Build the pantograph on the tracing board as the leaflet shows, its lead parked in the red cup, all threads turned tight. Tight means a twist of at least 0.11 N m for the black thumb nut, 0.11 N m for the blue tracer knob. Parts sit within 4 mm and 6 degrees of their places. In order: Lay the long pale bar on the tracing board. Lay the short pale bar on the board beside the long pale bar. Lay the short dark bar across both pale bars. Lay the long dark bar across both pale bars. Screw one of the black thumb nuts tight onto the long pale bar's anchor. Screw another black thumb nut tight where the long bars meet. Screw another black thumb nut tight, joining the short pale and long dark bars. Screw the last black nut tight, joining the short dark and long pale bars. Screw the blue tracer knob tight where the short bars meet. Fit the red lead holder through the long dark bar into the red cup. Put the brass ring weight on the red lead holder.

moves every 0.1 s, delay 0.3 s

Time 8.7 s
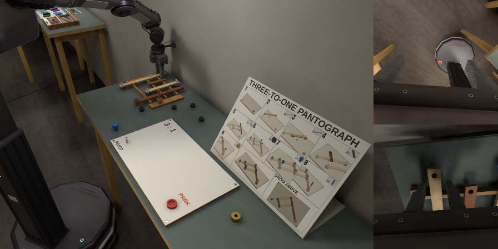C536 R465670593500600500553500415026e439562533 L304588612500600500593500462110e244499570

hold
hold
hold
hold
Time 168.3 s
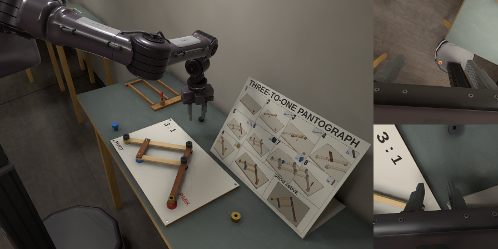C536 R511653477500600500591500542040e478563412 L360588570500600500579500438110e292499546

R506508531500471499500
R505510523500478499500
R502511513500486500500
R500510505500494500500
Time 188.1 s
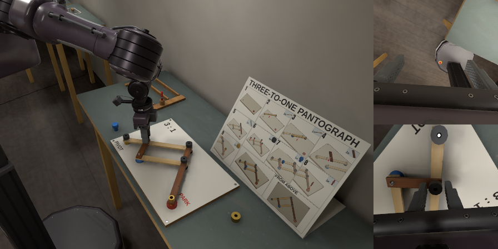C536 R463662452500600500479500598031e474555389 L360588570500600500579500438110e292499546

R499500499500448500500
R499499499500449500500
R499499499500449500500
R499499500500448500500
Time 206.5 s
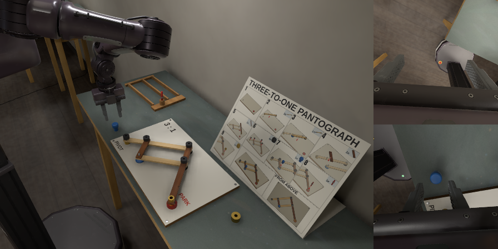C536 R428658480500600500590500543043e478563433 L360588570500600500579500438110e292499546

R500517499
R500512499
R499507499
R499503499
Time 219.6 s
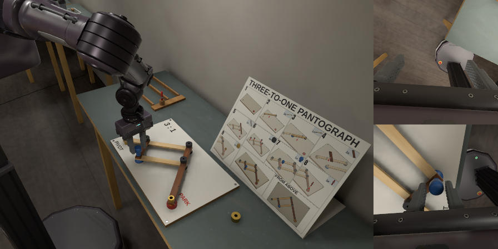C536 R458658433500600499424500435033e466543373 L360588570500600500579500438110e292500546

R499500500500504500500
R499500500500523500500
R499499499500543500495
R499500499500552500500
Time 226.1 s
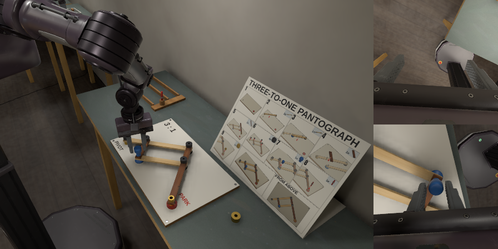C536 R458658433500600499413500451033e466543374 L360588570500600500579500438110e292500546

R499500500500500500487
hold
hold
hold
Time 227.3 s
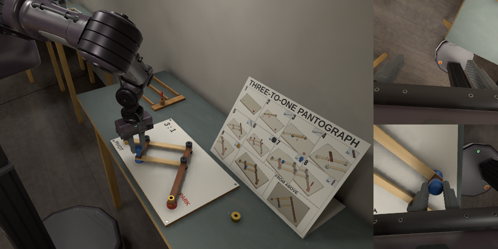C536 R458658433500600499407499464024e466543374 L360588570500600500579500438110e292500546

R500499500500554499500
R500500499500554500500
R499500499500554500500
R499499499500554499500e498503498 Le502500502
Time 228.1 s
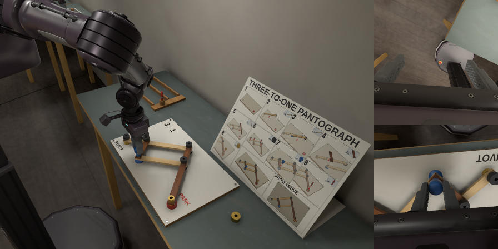C536 R458658433500600500467500595024e466543373 L360588570500600500579500438110e292500546

R499500500500554500500
R499500500500554500500
R499500500500554500500
R499500500500554500500
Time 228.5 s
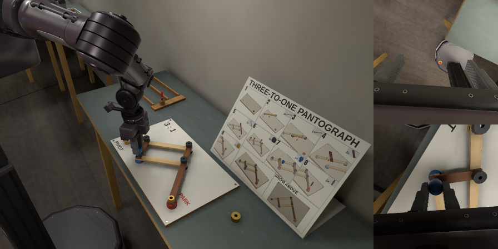C536 R458658432500600500558500582024e466543373 L360588570500600500579500438110e292499546

R499500500500554500500
R499500500500554500500
R499500500500554500500
R499500499500554500500
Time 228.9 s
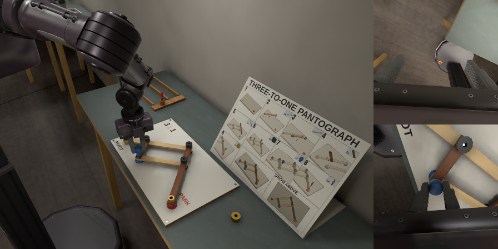C536 R458658433500600500597500524024e466543373 L360588570500600500579500438110e292499546

R499500499500554500500
R499500499500554500500
R499500499500554500500
R499500499500554500500
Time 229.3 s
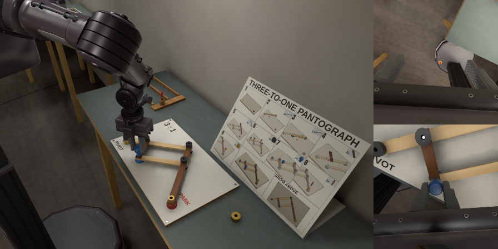C536 R458658433500600500578500437024e466543374 L360588570500600500579500438110e292499546

R499500499500550500500
R499500499500531500500
R500500499500511500500
hold
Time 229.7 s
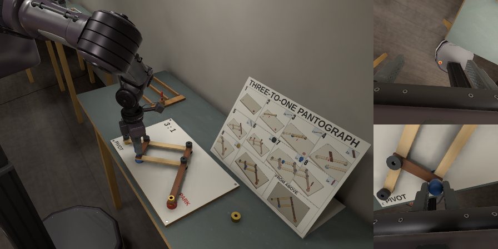C536 R458658433500600500520500402024e466543374 L360588570500600500579500438110e292499546

hold
R499500499500500500510
R499500499500500500509
hold
hold
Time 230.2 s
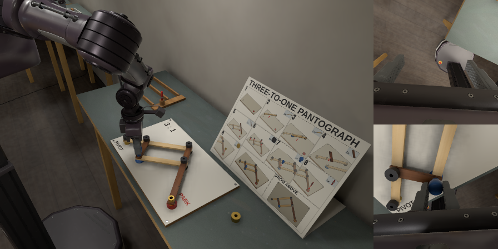C536 R458658433500600500510500401024e466543374 L360588570500600500579500438110e292499546

R499499500500496500500
R499499500500477500500
R499499500500457500500
R499499500500448499500
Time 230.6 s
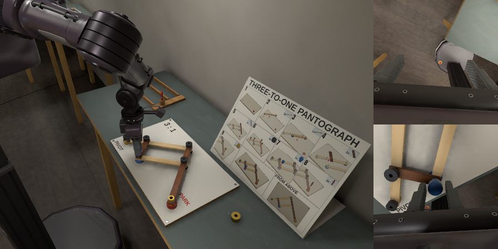C536 R458658433500600500512500401033e466543374 L360588570500600500579500438110e292499546

R499500500500446500500
R499500499500446500500
R500499499500446500500
R499499499500446500500
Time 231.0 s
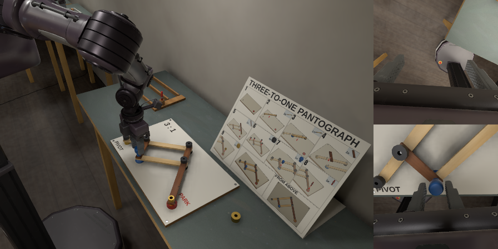C536 R458658433500600500575500434033e466543374 L360588570500600500579500438110e292499546

R499500499500446500500
R499499500501447500500
R499499500500446500500
R499500499500446500500
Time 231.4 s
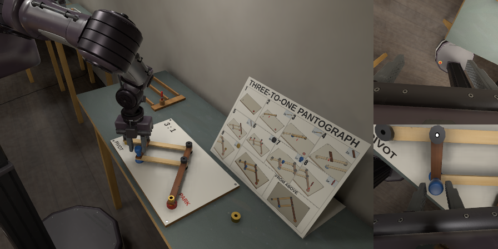C536 R458658433500600500600500509033e466542374 L360588570500600500579500438110e292499546

R499500500500446500500
R499499499500446500500
R499499500500446500500
R499499500500446500500
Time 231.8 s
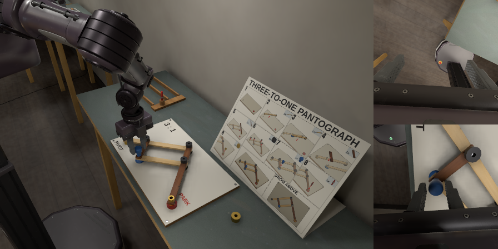C536 R458658433500600500561500579033e466542374 L360588570500600500579500438110e292499546

R499500499500447500500
R499500499501446500500
R499499499501446500500
R499499499500446500500
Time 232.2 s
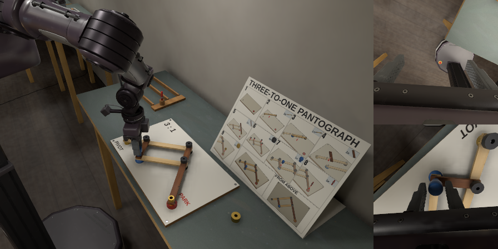C536 R458658433500600499485500599033e467542374 L360588570500600500579500438110e292499546

R499499500500446500500
R499500500500446500500
R499500499500446500500
R500499499500447500500
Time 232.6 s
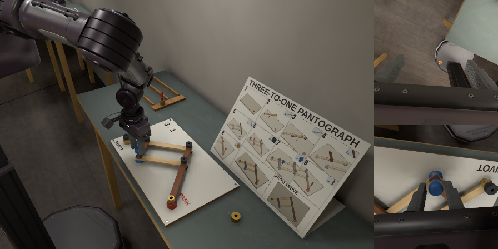C536 R458658433500600500412500547033e467542374 L360588570500600500579500438110e292499546

R499499499500447500500
R499500499500446500500
R499500500501449500500
R499499500501469500500
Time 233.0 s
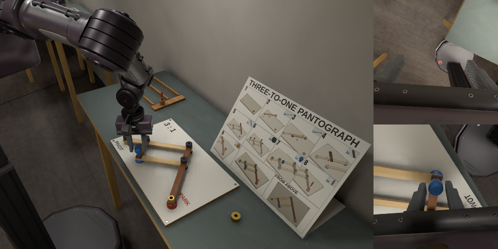C536 R458658433500600499402500479033e467542374 L360588570500600500579500438110e292499546

R499499499500489500500
hold
R499500500500500500485
hold
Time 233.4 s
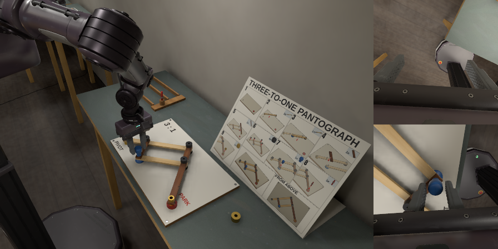C536 R458658433500600500424500435033e467542374 L360588570500600500579500438110e292499546

hold
hold
R499499499
hold
hold
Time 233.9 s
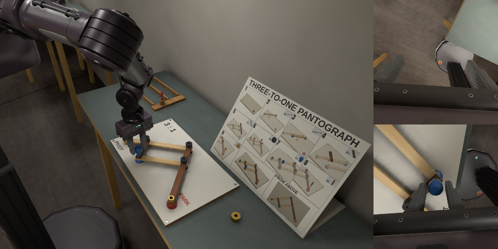C536 R458658433500600500424500435025e467542374 L360588570500600500579500438110e292499546

R499499499500500500493
R499499499500500500504
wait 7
R499500500
hold
R499499500
hold
hold
R499499500500522500500
R499499500500543500500
R499500499500550499500
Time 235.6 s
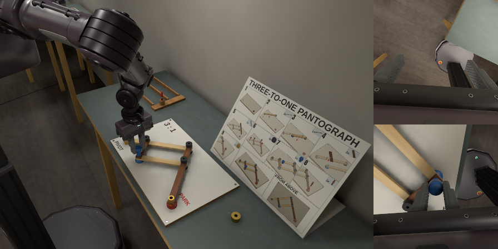C536 R458658433500600500424500435024e467542374 L360588570500600500579500438110e292499546

R499500499500550499500
R499499500500550500500
R499499499500551500500
R499499499500551500500
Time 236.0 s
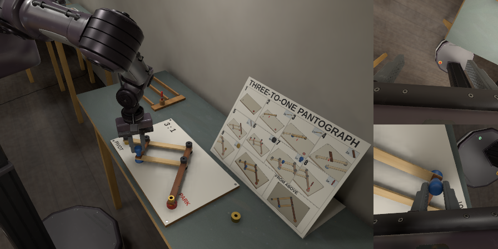C536 R458658433500600500400500499024e467542374 L360588570500600500579500438110e292499546

R499499499500551500500
R499499500500551500500
R499499500500551499500
R499499500500550499500
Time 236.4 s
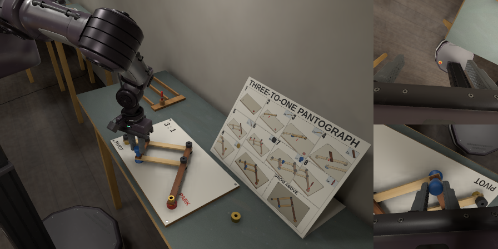C536 R458658433499600500421499562024e467542374 L360588570500600500579500438110e292499546

R499500499500550500500
R498500499500551500500
R499499499500549500500
R499499500500536500500
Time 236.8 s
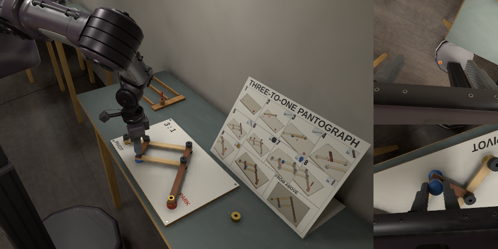C536 R458658433500600500496500600024e467542374 L360588570500600500579500438110e292499546

R499499499500524500500
R499499499500518500500
R499499499500517500500
R499499500500516500500
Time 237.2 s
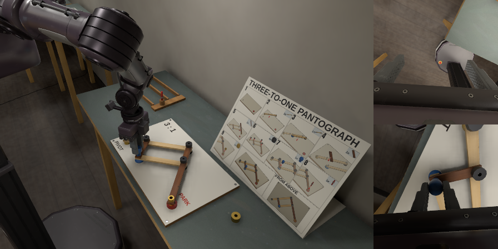C536 R458658433500600500550500587024e467542374 L360588570500600500579500438110e292499546

R499499500500519500500
R499500499500531500500
R499500499500543500500
R499499499500549500500
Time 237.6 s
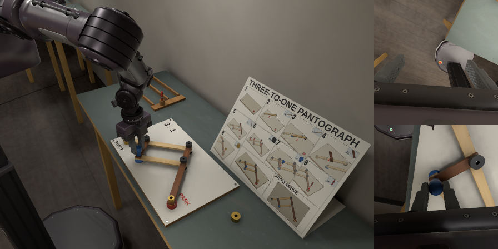C536 R458658433500600500568500573024e467542374 L360588570500600500579500438110e292499546

R499499500500550500500
R499499499500544500500
R499499499500537500500
R499499499500529500500
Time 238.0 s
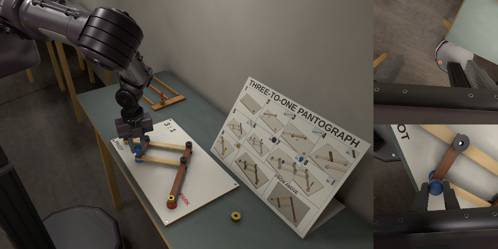C536 R458658433500600500598500517024e467542374 L360588570500600500579500438110e292499546

R499499499500523500500
R499499499500520500500
R499500499500519500500
R499500499499514499500
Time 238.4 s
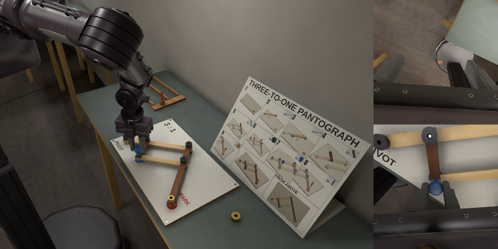C536 R458658433500600500594500467024e467541374 L360588570500600500579500438110e292499546

R499499499499509499500
R499499499500508500500
R500499499500508500500
R500499499500507500500
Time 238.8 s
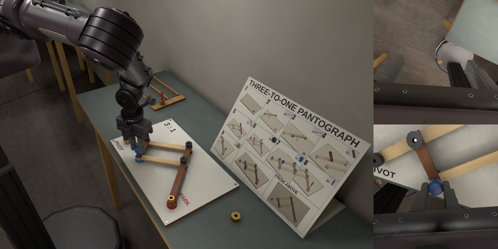C536 R458658433501600500584499446024e467542375 L360588570500600500579500438110e292499546

R499500500500498500500
hold
hold
hold
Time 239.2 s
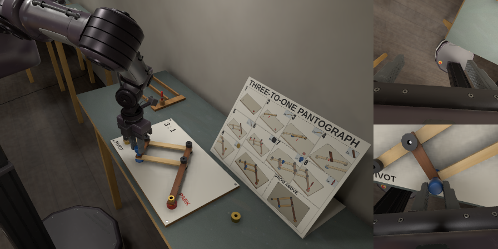C536 R458658433500600499580500441024e467542375 L360588570500600500579500438110e292499546

hold
R499499499501509500500
R499499500501518500500
R499499500500517500500
R499499499500513500518
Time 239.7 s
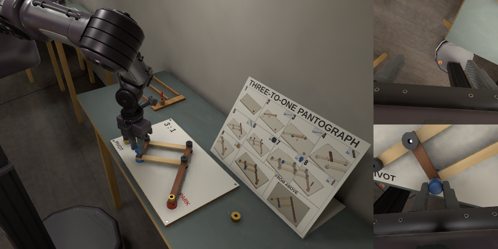C536 R458658433500600500580499440024e467542375 L360588570500600500579500438110e292499546

R499499499500508500500
hold
hold
hold
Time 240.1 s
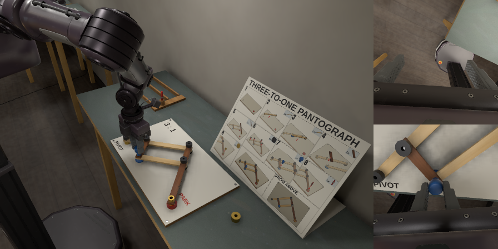C536 R458658433500600500565500424024e467542375 L360588570500600500579500438110e292499546

hold
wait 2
R499490499
R499480501500500500488
R500474511
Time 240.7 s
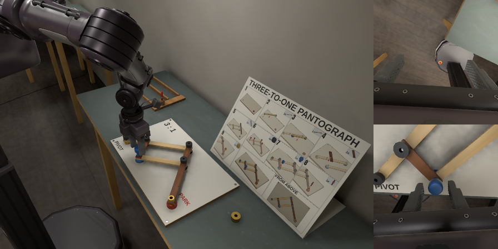C536 R458658433500600500564500423043e467542375 L360588570500600500579500438110e292499546

R502474524
R505480537
R507487546
R507492550
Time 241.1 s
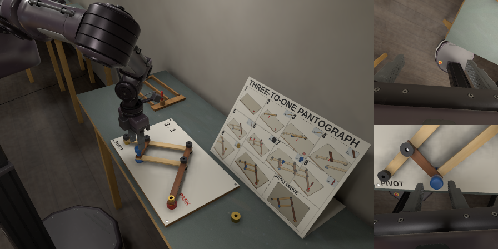C536 R458650436500600500564500423043e467541375 L360587570500600500579500438110e292499546

R506495551
R506496550e515525549
R505496550e515511552
R506496550e513501554
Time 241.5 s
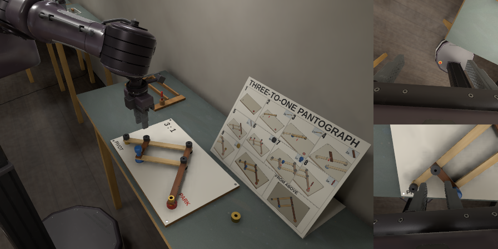C536 R462645457500600500564500423031e475555390 L361588570500600500579500438110e292499546

R506497550e510495553
R506497550e506492553
R507496550e503486553
R507496549e499482554
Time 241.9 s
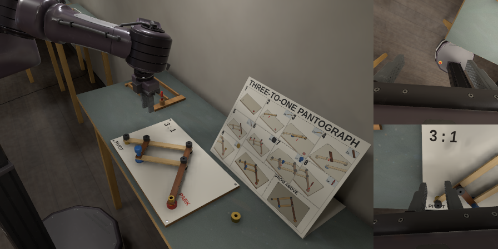C536 R465643482500600500564500423031e480557413 L360588570500600500579500438110e292499546

R507496550e494485554
R507498550e489494552
R506501547e485502549
R505505539e484505542
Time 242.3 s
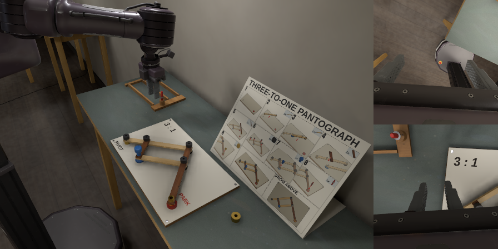C536 R469642504500600499564500423031e480550436 L360588570500600500579500438110e291499546

R504508529e485506533
R502510516e489506522
R501510506
R500507500
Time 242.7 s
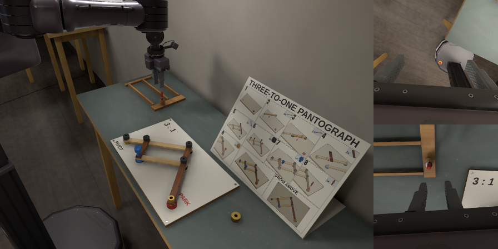C536 R471644521500600499564499423031e474551453 L360588570500600500579500438110e291499546

R500504499
R500502499
hold
hold
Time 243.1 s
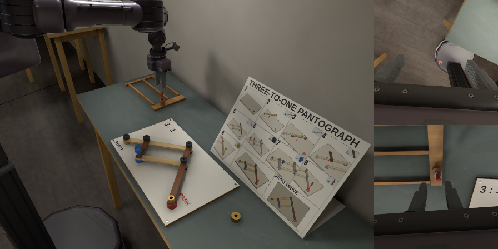C536 R471647525500600500564500423031e472553455 L360588570500600500579500438110e291499546

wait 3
R500499498
R500499497
hold
hold
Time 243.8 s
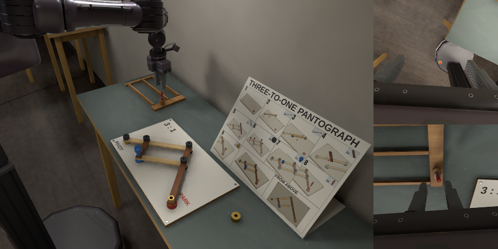C536 R471648525500600500564500423031e472553455 L360588570500600500579500438110e291499546

hold
R501505498
R503512497
R502518497
